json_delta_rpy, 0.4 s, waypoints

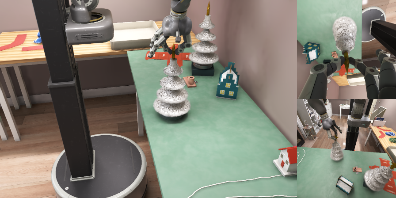R 405 -217 331, 2 35 -94, -97 22 6, 5, tips 0 -16 175, 30 95 177, 0 13 177, -30 94 176. Camera 147 -1252 793, 12 83 -55, 99 -15 -2

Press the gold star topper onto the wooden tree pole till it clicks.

{"arm": {"position": {"x": 0.3, "y": 2.0, "z": -12.0}, "rotation": {"roll": -0.1, "pitch": -0.2, "yaw": 0.0}, "grip": 0.00, "thumb": {"thumb_x": 0.0, "thumb_y": 21.4, "thumb_z": -10.8}, "index": {"index_x": 0.0, "index_y": -0.1, "index_z": 0.1}, "middle": {"middle_x": 0.0, "middle_y": -32.5, "middle_z": -17.5}, "ring": {"ring_x": 0.0, "ring_y": 1.0, "ring_z": 0.0}}}
